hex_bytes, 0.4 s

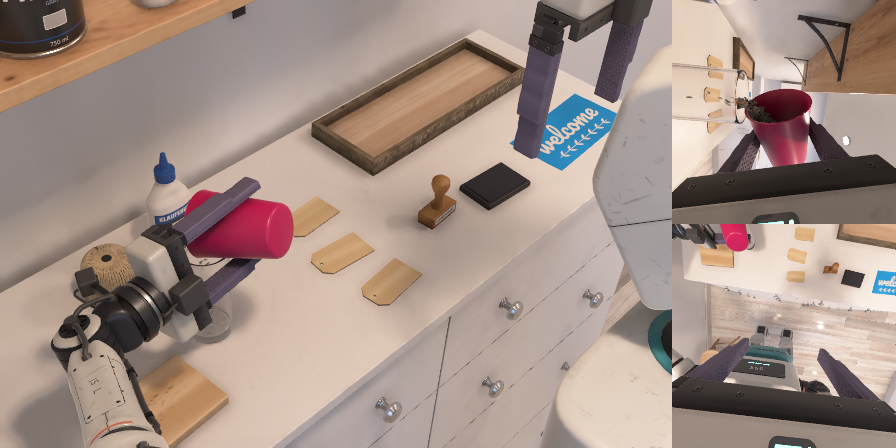R 252 550 775, 0 100 0, 71 0 70, 128. L -71 772 856, 65 -9 76, -24 -97 10, 76. Camera 980, 2 67 74, 100 -3 0

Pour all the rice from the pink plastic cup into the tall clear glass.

80080080080080080000081781B7FA7E780179D6E5
